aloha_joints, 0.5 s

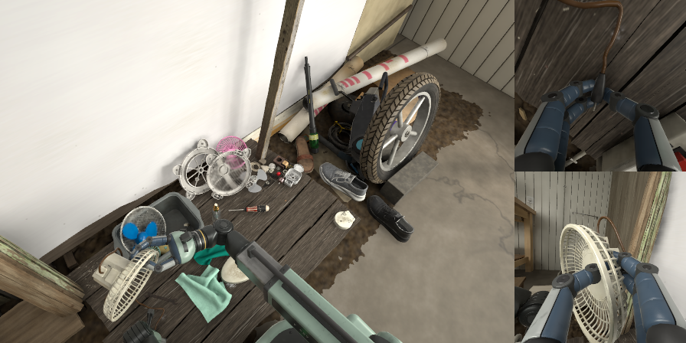R joints -1 80 94 108 -79 -23, 613 69 506, 23 94 26, 95 -28 16, 0, tips 0 7 138, 12 16 149, -12 16 149. L joints 1 70 60 0 -65 41, 525 175 123, 9 0 -100, -75 -66 -7, 2, tips 0 9 143, 12 -14 147, -12 -6 143. Torso joints 19. Camera 250 83 1340, 36 -43 -82, -68 -72 8
[0.011, 1.225, 0.060, 0.001, -1.131, 0.709, 0.02, 0.000, 0.009, 0.143, 0.012, -0.014, 0.147, -0.012, -0.006, 0.143, -0.019, 1.402, 0.094, 1.883, -1.371, -0.405, 0.00, 0.000, 0.007, 0.138, 0.012, 0.016, 0.149, -0.012, 0.016, 0.149, 0.019]

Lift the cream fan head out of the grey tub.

[0.011, 1.222, 0.061, 0.002, -1.130, 0.710, 0.00, 0.000, -0.021, 0.123, 0.012, 0.014, 0.133, -0.012, 0.013, 0.132, -0.021, 1.399, 0.094, 1.894, -1.373, -0.409, 0.00, 0.000, 0.026, 0.123, 0.012, -0.016, 0.131, -0.012, -0.017, 0.132, 0.020]
